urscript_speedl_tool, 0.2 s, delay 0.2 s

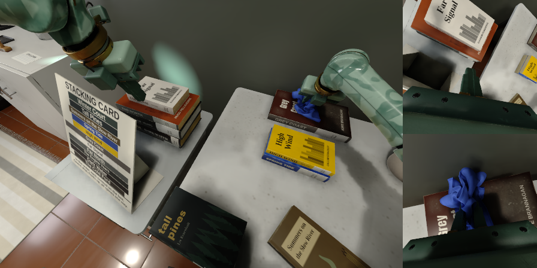R 388 391 463, 21 86 47, 90 1 -43, 15. L -144 244 310, 25 93 26, 96 -20 -19, 0. Base. Head 9 52. Camera 1190, 0 78 62, 100 0 0

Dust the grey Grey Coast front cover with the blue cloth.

speedl(in_tool([-0.030, 0.214, -0.016, 0.00, 0.00, 0.00]), a=5) # right
rq_move(237) # right
speedl(in_tool([0.000, 0.000, 0.000, 0.00, 0.00, 0.00]), a=5) # left
rq_move(255) # left
set_base([0.000, 0.000, 0.00])
set_head([0.00, 0.00])
